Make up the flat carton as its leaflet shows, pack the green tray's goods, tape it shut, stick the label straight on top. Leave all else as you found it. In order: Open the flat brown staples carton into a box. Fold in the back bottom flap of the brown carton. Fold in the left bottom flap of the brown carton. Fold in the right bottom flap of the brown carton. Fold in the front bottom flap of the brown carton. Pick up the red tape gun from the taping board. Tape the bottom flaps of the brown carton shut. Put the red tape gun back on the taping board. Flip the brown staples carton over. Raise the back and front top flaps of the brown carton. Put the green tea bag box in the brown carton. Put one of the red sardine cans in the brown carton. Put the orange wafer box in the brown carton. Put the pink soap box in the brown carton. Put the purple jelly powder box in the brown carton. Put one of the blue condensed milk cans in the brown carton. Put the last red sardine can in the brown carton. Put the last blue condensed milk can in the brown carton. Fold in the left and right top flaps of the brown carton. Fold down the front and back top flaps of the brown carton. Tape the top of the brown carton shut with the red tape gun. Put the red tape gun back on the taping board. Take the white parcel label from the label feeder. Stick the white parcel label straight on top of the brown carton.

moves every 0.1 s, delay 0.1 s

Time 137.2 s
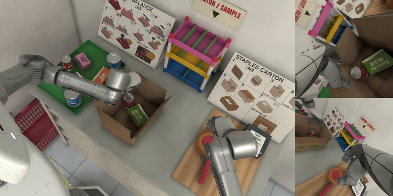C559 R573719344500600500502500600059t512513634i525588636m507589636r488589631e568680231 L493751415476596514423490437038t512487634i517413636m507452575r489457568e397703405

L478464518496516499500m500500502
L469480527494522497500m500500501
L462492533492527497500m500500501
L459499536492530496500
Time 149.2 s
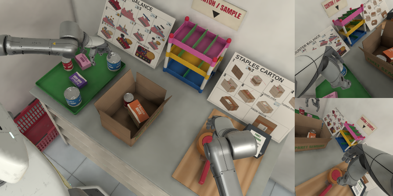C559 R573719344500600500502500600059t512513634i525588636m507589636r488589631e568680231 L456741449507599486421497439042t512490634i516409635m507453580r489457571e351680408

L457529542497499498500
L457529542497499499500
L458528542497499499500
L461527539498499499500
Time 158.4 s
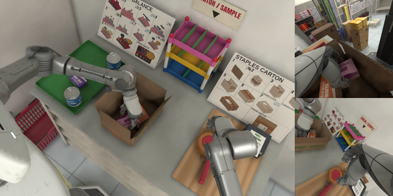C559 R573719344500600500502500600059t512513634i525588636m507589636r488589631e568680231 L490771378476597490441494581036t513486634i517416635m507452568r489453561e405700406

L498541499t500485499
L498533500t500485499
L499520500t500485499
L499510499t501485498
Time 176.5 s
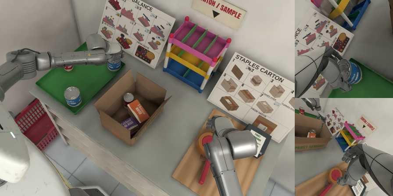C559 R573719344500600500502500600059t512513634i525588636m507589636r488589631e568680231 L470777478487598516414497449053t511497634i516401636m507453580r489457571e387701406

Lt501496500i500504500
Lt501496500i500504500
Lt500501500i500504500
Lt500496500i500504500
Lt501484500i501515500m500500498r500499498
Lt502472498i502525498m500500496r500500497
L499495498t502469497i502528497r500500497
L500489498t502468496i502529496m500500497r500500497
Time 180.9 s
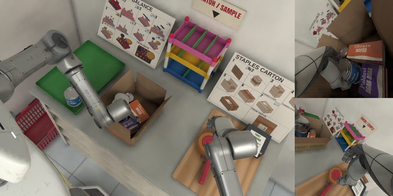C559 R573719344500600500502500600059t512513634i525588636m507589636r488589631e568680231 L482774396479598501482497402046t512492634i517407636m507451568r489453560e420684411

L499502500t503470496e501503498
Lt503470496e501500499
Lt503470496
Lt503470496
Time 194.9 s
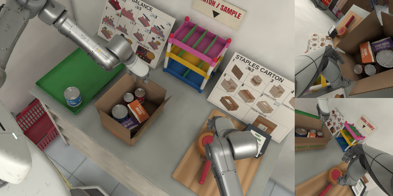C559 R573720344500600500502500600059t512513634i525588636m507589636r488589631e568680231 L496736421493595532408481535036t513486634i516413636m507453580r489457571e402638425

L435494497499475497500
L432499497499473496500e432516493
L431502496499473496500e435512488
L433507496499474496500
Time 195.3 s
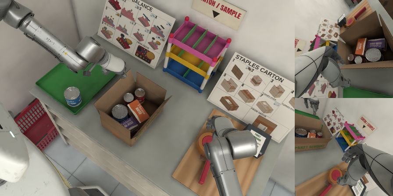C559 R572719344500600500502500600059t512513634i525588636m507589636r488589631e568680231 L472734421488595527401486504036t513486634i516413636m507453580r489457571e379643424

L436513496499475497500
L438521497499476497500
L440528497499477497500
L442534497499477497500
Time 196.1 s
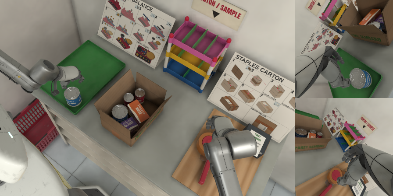C559 R572719344500600500502500600059t512513634i525588636m507589636r488589631e568680231 L424756420483597515418494443036t513486634i516413636m507453580r489457571e340654410

L492506499
hold
hold
hold
hold
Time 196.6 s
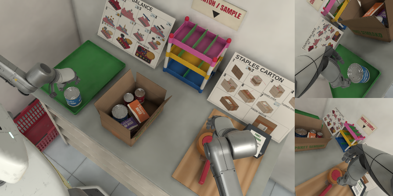C559 R573719344500600500502500600059t512513634i525588636m507589636r488589631e568680231 L421758420483598514420495440036t513486634i516413636m507453580r489457571e338656408

L500499498
L501499498
hold
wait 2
L500506499t499504500i500495500
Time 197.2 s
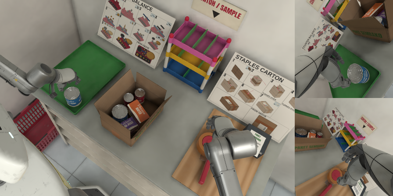C559 R573719344500600500502500600059t512513634i525588636m507589636r488589631e568680231 L421758420483598514420495440036t513486634i516413636m507453580r489457571e338656408

L500514499t499508500i500492500
L500525498t498510500i500490500
L500532498t498511500i500490500
L500532498e510524501
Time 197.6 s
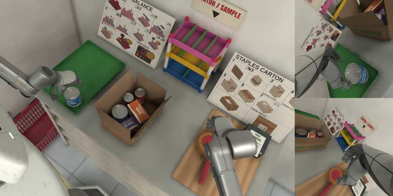C559 R573719344500600500502500600059t512513634i525588636m507589636r488589631e568680231 L421765419483598514420495440047t511493634i516405636m507453580r489457571e339661408

L500526498i500496500
L500517499
L499510499
L499504499
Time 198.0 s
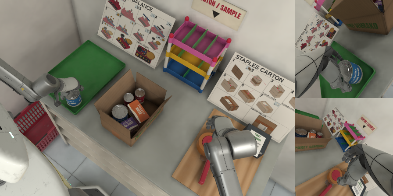C559 R573719344500600500502500600059t512513634i525588636m507589636r488589631e568680231 L422776419483598514420495440058t510500634i516398636m507453580r489457571e342670408

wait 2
Lt500498500i500502500
Lt501496500i501503500
Li501503500
Lt500496500i500503500
Lt501496500i500504500
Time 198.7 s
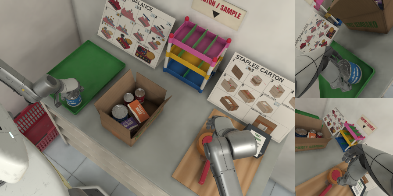C559 R573719344500600500502500600059t512513634i525588636m507589636r488589631e568680231 L421777419483598514420495440053t511496634i517401636m507453580r489457571e342671407

hold
Lt500501500i500503500
Li500504500
hold
Li500499500
Lt500489500i500509500m500500499r500500499
Lt501478499i501520499m500500496r500500497
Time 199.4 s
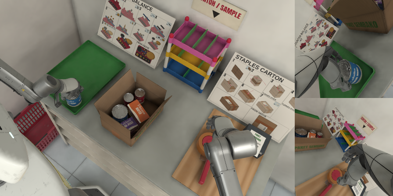C559 R573719344500600500502500600059t512513634i525588636m507589636r488589631e568680231 L422777419483598514420495440050t511496634i516406636m507453580r489457571e342670407

Lt501469497i502529496
Lt501471497m500500496r500500497
L500496499t502469496i503529495m500500497r500500497
L500491499t502469497m500500497r500500497
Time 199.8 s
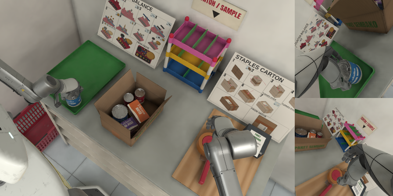C559 R572719344500600500502500600059t512513634i525588636m507589636r488589631e568680231 L421777419483598514420495440047t511494634i516409636m507453576r489457568e342671407

L500477499t502469496m500500497r500499497
L500458499t502469496m500500497r500499497
L502443498500501500500t502469496m500500497r500499497
L505437498500503500500t502469496m500500497r500499497e494455503
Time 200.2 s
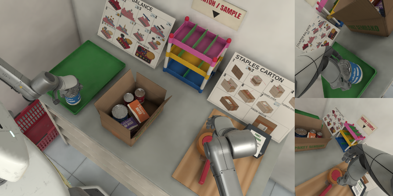C559 R573719344500600500502500600059t512513634i525588636m507589636r488589631e568680231 L421766419483598514420495440046t511493634i518408636m507453572r489456563e338660408

L512439498500508501500t502470496m500499497e497457503
L520445497500514501500t502470496r500499499e501464504
Re500502502 L528453496500521500500t502470497m500499499r500498499e506471505
Re500502501 L535460495500527500500t502470497e512477508
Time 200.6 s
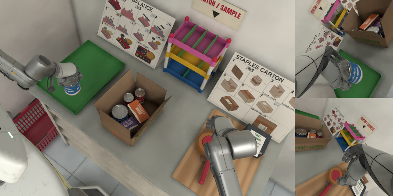C559 R572719344500600500502500600059t512513634i525588636m507589636r488589631e568680231 L426744419485598516414495449046t511493634i518408636m507452568r489455561e338647408

Re500501502 L541462495500530500500t502470497e518479512
Re500502502 L542464494500531500500t502470497e523479514
L544468494500532499500t503470497e530476516
L547474494500532499500t503470496e540477519
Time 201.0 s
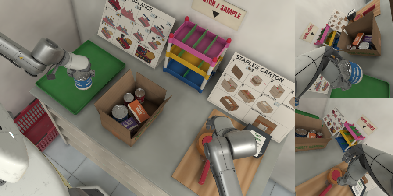C559 R573719344500600500502500600059t512513634i525588636m507589636r488589631e568681231 L443729417492597521401494489047t511493634i518408636m507452568r489453560e344637412

L551481494500531500500t503469497i501529496
L555488493500531500500t503469497
L551492494500528500500t503470497
L540496495500521500500t503470496i501530495
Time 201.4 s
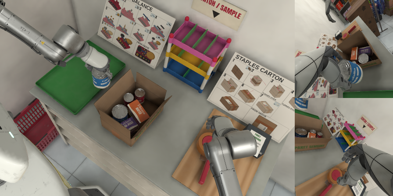C559 R572719344500600500502500600059t512513634i525588636m507589636r488589631e568681231 L465722414503598521407495536046t511493634i518408636m507452568r489453560e365627420

L531498496500516500500t503471496
L527499496501514500500t503471496
L528499498502514500500t503470496e553484499
L537501497501518500500t503470497e540517505
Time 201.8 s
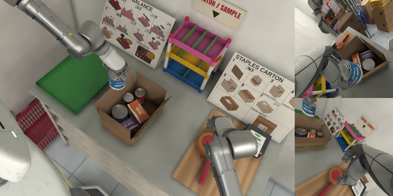C559 R573719344500600500502500600059t512513634i525588636m507589636r488589631e568680231 L482722412509598520422494562046t511493634i517408636m507452568r489453560e394614421

L546502493500523500500t503470497e534543509
L551503492499526500500t503470497e540551507
L553502494500527500500t503470497e549546500
L545501494500523499500t503470496e548537496
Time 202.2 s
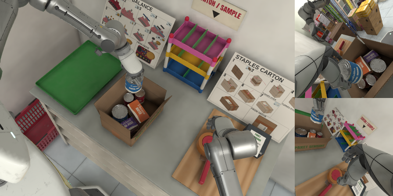C559 R573719344500600500502500600059t512513634i525588636m507589636r488589631e568681231 L503724410514598515447494585047t511493634i517408636m507452568r489453560e411632423

L531499494500516499500t503470496e535524494
L515497496501509499500t503470497
L502498498t503470497
Lt503470497
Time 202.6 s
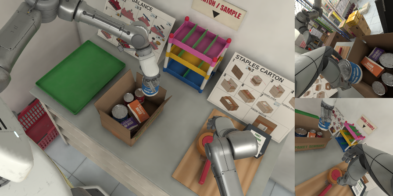C559 R573720344500600500502500600059t512513634i525588636m507589636r488589631e568681231 L515726407518598512466495594046t511493634i517408636m507452568r489453560e421638421

Lt503470497
Lt503470497
Lt503470497
L499500499t503470496
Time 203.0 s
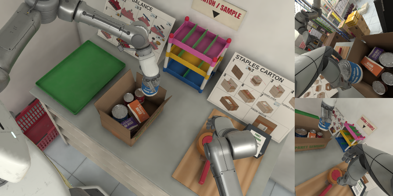C559 R573719344500600500502500600059t512513634i525588636m507589636r488589631e568681231 L515725408518598512466495594047t511493634i517408636m507452568r489453560e421638421

L500509499t503470496
L501521500t503470497
L503539502t503470497e515530495
L504554503t503470497e519542492
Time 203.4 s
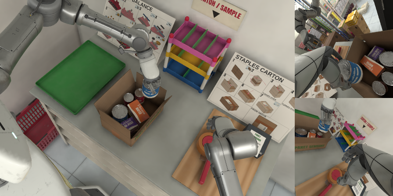C559 R573719344500600500502500600059t512513634i525588636m507589636r488589631e568681231 L516730408518598512466495594046t511493634i517408636m507452568r489453560e422642421

L504559503t503470497e519546489
L502557501t503470497e518546487
L500552500t503470496e516542486
L498547499t503470496e515540485
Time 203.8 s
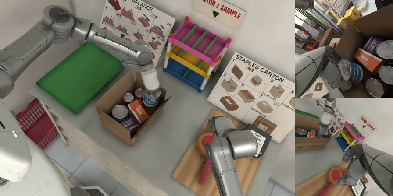C559 R573720344500600500502500600059t512513634i525588636m507589636r488589631e568680231 L518755409518598512466495594047t511493634i517408636m507452568r489453560e429660416

L497539499t503470497e513534485
L497530499t503470497e512527486
L498518499t503470497e509518490
L498507499t503470497e507510494
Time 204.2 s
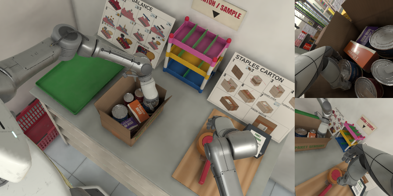C559 R573719344500600500502500600059t512513634i525588636m507589636r488589631e568680231 L518774409518598512466495594047t511493634i517408636m507452568r489453560e433674410

L498500499t503470497e505505497
Lt503470496e504503498
Lt503470497
Lt504470497
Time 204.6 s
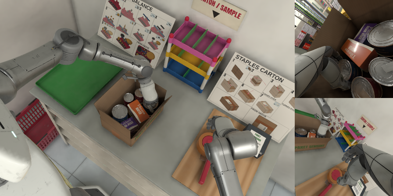C559 R573719344500600500502500600059t512513634i525588636m507589636r488589631e568680231 L518776409518598512466495594047t511493634i517408636m507452568r489453560e434676409

Lt504470497
Lt504470497
L497497500t504470497
Lt504470497
Lt504470497
Lt504470497
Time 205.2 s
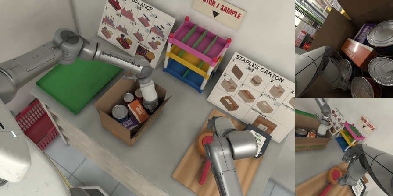C559 R573719344500600500502500600059t512513634i525588636m507589636r488589631e568680231 L518776409518598512466495594047t511493634i517408636m507452568r489453560e433676409

Lt504470497
Lt503471497i501528496
L498499499t501486499i500514499
L498499499500500500500t500501500i501500500
Li501499500
hold
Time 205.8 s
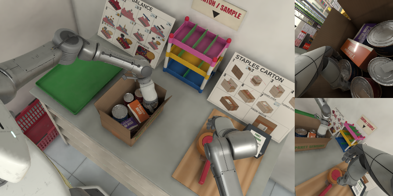C559 R573719344500600500502500600059t512513634i525588636m507589636r488589631e568680231 L518777409518598512466495594049t511495634i517407636m507452568r489453560e433676409

L498494500t500500501i500499500
L498487500t500501500i500499500
L498472499t500503500i500497500
L498455499e494468515
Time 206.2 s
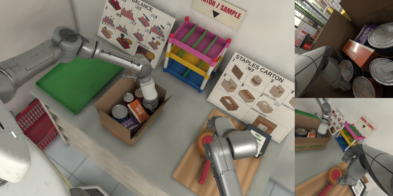C559 R573719344500600500502500600059t512513634i525588636m507589636r488589631e568680231 L518773409518598512466495594051t511496634i517405636m507452568r489453560e433674410

L498441500t500501500i500496500m500501503r500502503e492457516
L498434500m500501507r500503507e491455514
L496436502498497501500i499498500m500502508r500503507e487459511
L491444505497493502500m500500507r500501506e486464509
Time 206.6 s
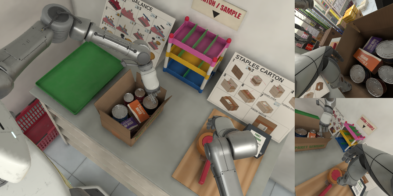C559 R573719344500600500502500600059t512513634i525588636m507589636r488589631e568681231 L517745409518598512464495593054t511498634i517401636m507453575r489456566e426652419

L484457511495486504500m500500505r500500504e480470508
L476471517493478505500r500500503e476476508
L471481520491473506500m500500502e473480506
L469485522491472506500e473482505
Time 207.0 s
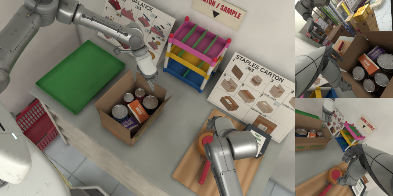C559 R573719344500600500502500600059t512513634i525588636m507589636r488589631e568681231 L510732415509599509443498582054t511498634i516400636m507453579r489456570e419642422

L473489519492476506500r500500501e479486503
L481492514495482504500
L489495507497490502500
hold
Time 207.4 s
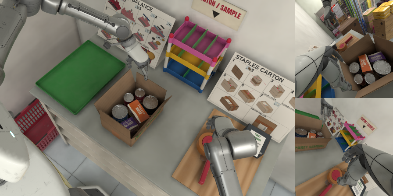C559 R573719344500600500502500600059t512513634i525588636m507589636r488589631e568680231 L500728422501600501420500560054t511498634i516401636m507453580r489456571e408634424

hold
hold
hold
Rt500497500i500504499
Rt497484500i501520496m500511498r500505499
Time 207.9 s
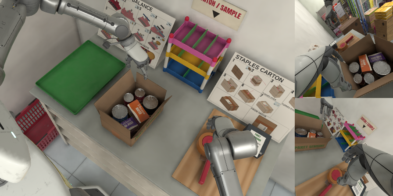C559 R573719344500600500502500600059t512513634i525588636m507589636r488589631e568680231 L500728422500600500419500559054t511498634i516401636m507453580r489456571e407634424

Rt495468495i500535489m500525494r500517497
Rt495459487i500541483m500541485r500536489
Rt496467484i500533481m500541479r500543481
Rt498480486r501530484
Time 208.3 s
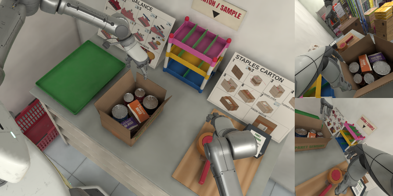C559 R573719344500600500502500600104t507475627i525630622m507623625r488617625e568680231 L500728422500600500419500559054t511498634i516401636m507453580r489456571e407634424

Ri500508493m500512491
Rt500496495r500508494
Rt500498498
hold
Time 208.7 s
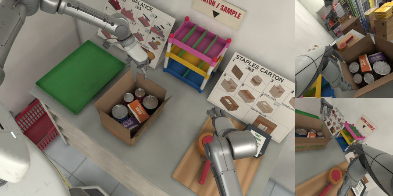C559 R573719344500600500502500600104t506462616i525642612m507642613r489640611e568680231 L500728422500600500419500559054t511498634i516401636m507453580r489456571e407634424

Le498511501
Le490524502
Re500503504 Le486534502
Le486539501
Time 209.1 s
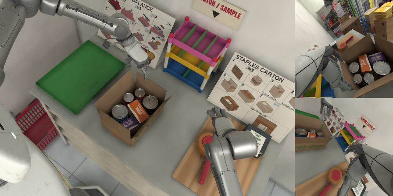C559 R573719344500600500502500600104t506461615i525642612m507642613r489643608e568681231 L500728422500600500419500559054t511498634i516401636m507453580r489456571e405638424

Re501497503 Le488542499
Le489546496
Le493545494
Le497546492
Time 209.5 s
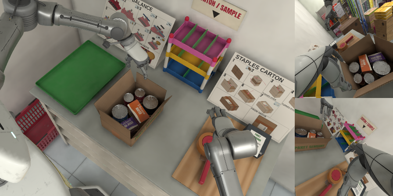C559 R573719344500600500502500600104t506461615i525642612m507642612r489643608e568680231 L500728423500600500419500559054t511498634i516401636m507453580r489456571e398654424

Le500546490
Le504546487
Le507546484
Le511546481
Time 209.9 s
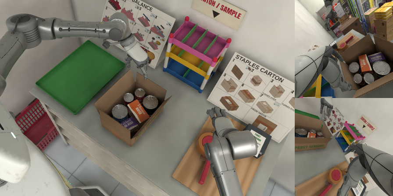C559 R573719344500600500502500600104t506461615i525642612m507642612r489643608e568680231 L500728422500600500420500559054t511498634i516401636m507453580r489456571e396674420

Le516545479
Le518539479
Le514523486
L500499499
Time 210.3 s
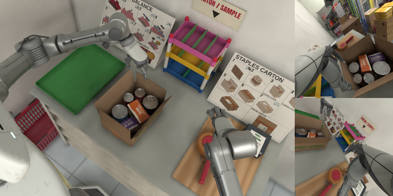C559 R573719344500600500502500600104t506461615i525642612m507642612r489643608e568680231 L500728423500600500419501559054t511498634i516401636m507453580r489456571e400692412

hold
hold
R486502504501503499500 L501500502500499501500i500501500
R472506510502507499500 L504502504500498501500t500497500i500504500
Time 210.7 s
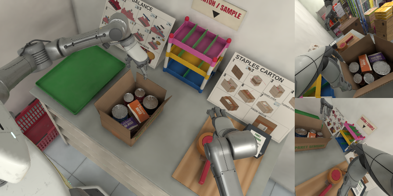C559 R573719344500600500503500600104t506461615i525642612m507642612r489643608e568681231 L500728423500600500419500559054t511498634i516401636m507453580r489456571e402694410

R456510516502510498500 L507504506499497500500t501493500i500508500
R444512521503513498500 L509506508499496500500t501491500i500510500
R438514523503515497500 L509507510499496501500t502490500i500510500
R438514523503515497500 L509506511499496501500t501490500i500510500
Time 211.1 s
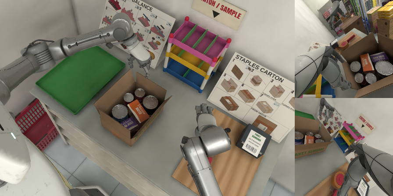C559 R557723351502600503517496599104t506461615i525642612m507642612r489643608e564693238 L503730425499600499417500556044t512492634i516408636m507453580r489456571e405694410

R439514523503514497500 L510506510499496500500t501491500i500511500
R438514523504514497500 L510506509499496500500t501492500i500511500
R438514522504515497500 L510506509499496500500t501493500i500511500
R439514522503515498500 L510505509500496500500t501492500i500511500
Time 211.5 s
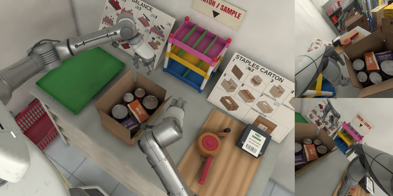C559 R528731363508599508541490591104t506461615i525642612m507642612r489643608e544717263 L509734430498600496414500550024t514479634i516424636m507453580r489456571e413692409

R439514522503514498500 L510506509500496501500t501491500i500508500
R441515522503514497500e450519544 L510507509499497501500t502490500i501506500
R451520519502512497500e457513533 L509513506499497500500t502490500i501505500
R464526515502509498500e466509519 L506520504500497500500t500495499i501509498m500500499r500500499
